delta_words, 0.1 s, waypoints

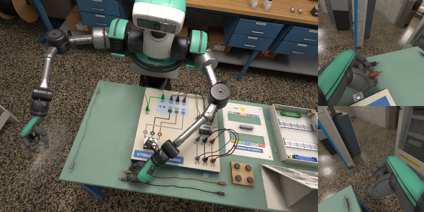R -431 766 270, 41 71 -57, -82 0 -58, 9, tips 15 29 124, 15 63 125, 6 44 75, -10 40 66, -21 39 60. L -67 861 204, -69 70 18, 23 -2 97, 9, tips 15 -29 124, 15 -64 125, 6 -44 74, -10 -40 66, -22 -40 59. Base. Camera 875, 6 83 55, 100 -7 0

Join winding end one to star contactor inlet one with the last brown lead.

R right 0 tipaway 0 open 1t500501500i500500500m500500499r500500500l499501499 L right 0 tipaway 0 close 1t500501500i500500500m500500500r500500500l500500499 B500500500
